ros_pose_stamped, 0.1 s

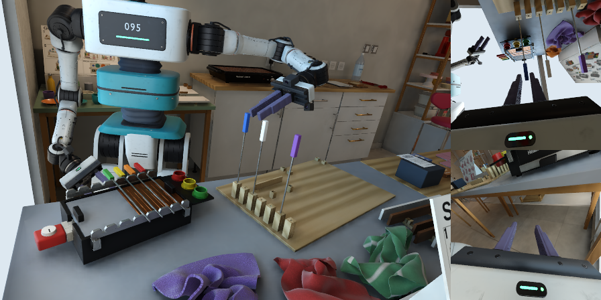R 298 -33 676, 42 82 -39, 71 -56 -43, 50. L 343 390 1029, 52 -74 -42, 82 57 0, 22. Base. Camera 1137 244 1241, -92 8 -38, 4 99 11
right_pose: {position: {x: 0.2977, y: -0.0333, z: 0.6760}, orientation: {x: -0.795, y: -0.254, z: -0.388, w: 0.392}}
right_gripper: {position: 0.0500}
left_pose: {position: {x: 0.3428, y: 0.3901, z: 1.0290}, orientation: {x: 0.389, y: 0.747, z: -0.249, w: 0.478}}
left_gripper: {position: 0.0217}
base: {forward: 0.0000, left: 0.0000, turn_left: 0.000}

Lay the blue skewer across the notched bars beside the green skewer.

right_pose: {position: {x: 0.2979, y: -0.0332, z: 0.6759}, orientation: {x: -0.795, y: -0.254, z: -0.388, w: 0.392}}
left_pose: {position: {x: 0.3508, y: 0.3795, z: 1.0230}, orientation: {x: 0.390, y: 0.749, z: -0.247, w: 0.475}}
